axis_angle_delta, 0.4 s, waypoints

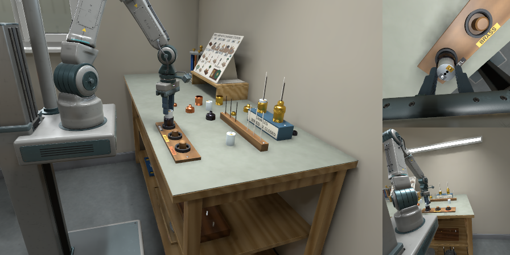R 386 52 90, 0 0 -100, -66 -75 0, 33. Base. Camera 215 -931 432, 25 89 -39, 97 -26 2

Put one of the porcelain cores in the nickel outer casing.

position: 0.0 0.0 -1.1; gripper: 2.3
base: 0.0 0.0 0.0
